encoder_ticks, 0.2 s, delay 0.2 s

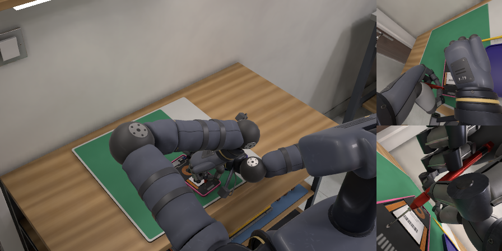R joints 69 24 -96 102 -25 -50 84, 608 68 836, 73 24 -64, 46 51 73, 0, tips 35 65 102, 20 42 63, 5 40 64, -10 38 59, -22 37 55. L joints 106 17 -109 109 83 -101 144, 467 82 851, -7 -2 -100, -56 -82 5, 0, tips 17 -34 106, 19 -54 108, 6 -45 62, -10 -43 56, -22 -42 51. Torso joints 564. Base. Camera -283 470 1796, 69 -31 -66, -39 -92 2
2830,2322,954,3205,1759,1474,3008,0,35,65,102,20,42,63,5,40,64,-10,38,59,-22,37,55,3254,2239,805,3292,2987,902,3689,0,17,-34,106,19,-54,108,6,-45,62,-10,-43,56,-22,-42,51,564,0,0,2048

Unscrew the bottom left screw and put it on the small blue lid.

2831,2322,954,3205,1760,1475,3008,0,35,65,102,20,42,64,5,40,64,-10,38,59,-22,37,55,3270,2205,777,3236,3074,898,3788,0,17,-39,103,20,-47,104,7,-45,63,-10,-43,57,-22,-42,52,564,0,0,2048
